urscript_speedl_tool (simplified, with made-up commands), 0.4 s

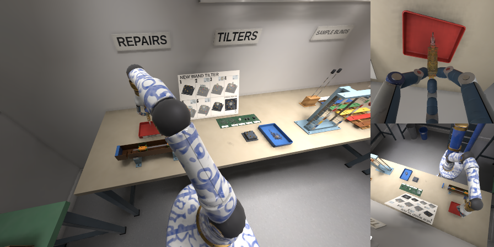R -225 470 553, -8 98 18, -99 -10 10, 14, tips 0 -16 146, 13 8 146, -12 7 145. Base. Head -11 46. Camera 1460, 0 72 70, 100 0 0

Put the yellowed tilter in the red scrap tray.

speedl(in_tool([0.015, -0.009, 0.087, 0.00, 0.00, -0.01]), a=5)
rq_move(255)
set_thumb([0.000, 0.000, 0.000])
set_index([0.000, 0.000, 0.000])
set_middle([0.000, 0.000, 0.000])
set_base([0.000, 0.000, 0.000])
set_head([0.00, 0.00])
